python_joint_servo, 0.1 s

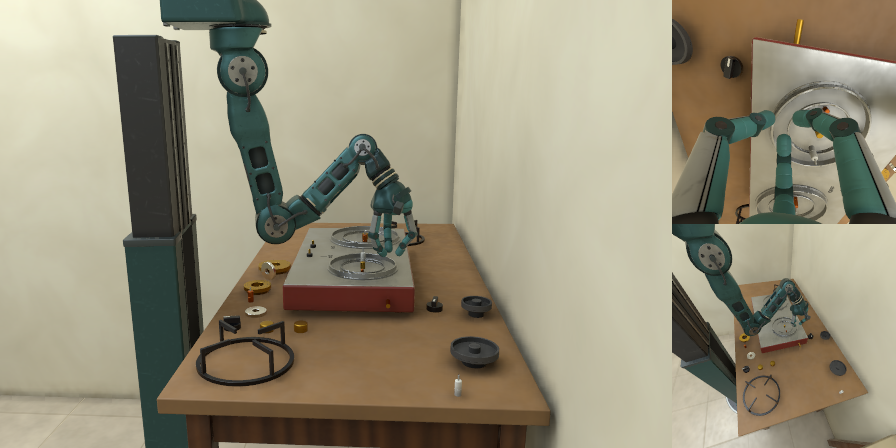R joints -7 4 131 -22 -100 -156, 407 0 136, 0 1 -100, -88 47 1, 25, tips 0 -21 152, 18 10 153, -18 11 152. Torso joints 760. Base. Camera 229 -1298 527, 4 97 -24, 100 -4 -1
arm.servo_j([-0.122, 0.068, 2.292, -0.380, -1.750, -2.716])
arm.gripper.move(0.025)
arm.move_thumb(0.000, -0.021, 0.152)
arm.move_index(0.018, 0.010, 0.153)
arm.move_middle(-0.018, 0.011, 0.152)
torso.move(0.760)
base.move(0.000, 0.000, 0.000)

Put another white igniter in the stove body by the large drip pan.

arm.servo_j([0.056, 0.080, 2.255, -0.327, -1.696, -2.770])
arm.move_middle(-0.019, 0.011, 0.152)
